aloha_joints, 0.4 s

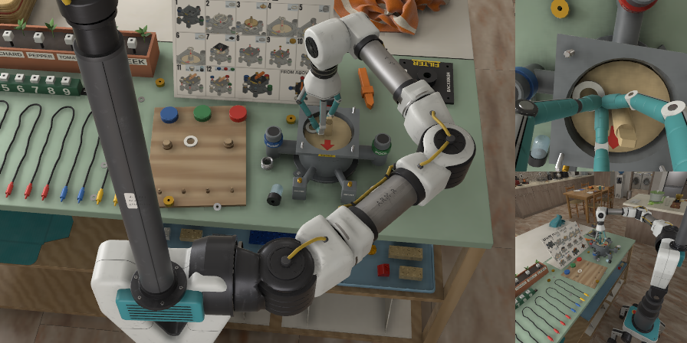R joints 97 54 -89 85 -90 92 -33, 589 -283 110, 1 0 -100, -43 -90 -1, 0, tips 0 -5 199, 5 4 199, -6 4 199. Torso joints 293. Base. Camera -456 -204 1411, 57 4 -82, 4 -100 -2
[1.689, 0.939, -1.560, 1.488, -1.562, 1.602, -0.580, 0.00, 0.000, -0.005, 0.199, 0.005, 0.004, 0.199, -0.006, 0.004, 0.199, 0.293, 0.000, 0.000, 0.000]

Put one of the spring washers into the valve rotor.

[1.708, 0.938, -1.552, 1.488, -1.554, 1.627, -0.579, 0.00, 0.000, 0.003, 0.196, -0.005, -0.003, 0.195, 0.004, -0.002, 0.195, 0.293, 0.000, 0.000, 0.000]
